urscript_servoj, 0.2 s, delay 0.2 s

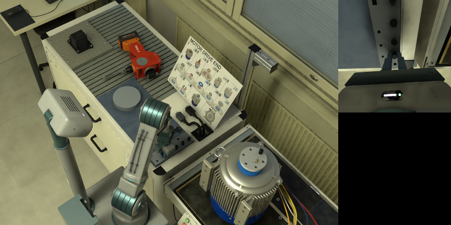R joints -21 29 9 133 -13 19 39, 378 173 41, 0 0 -100, 4 -100 0, 14. Torso joints 597. Base. Camera -273 -620 1798, 38 45 -81, 78 -63 2
servoj([-0.3676, 0.5006, 0.1511, 2.3179, -0.2343, 0.3373, 0.6826])
rq_move(221)
set_torso([0.597])
set_base([0.000, 0.000, 0.0000])

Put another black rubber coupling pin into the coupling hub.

servoj([-0.3595, 0.4784, 0.1608, 2.3194, -0.2273, 0.3582, 0.6770])
rq_move(255)
set_base([0.000, 0.000, 0.0004])
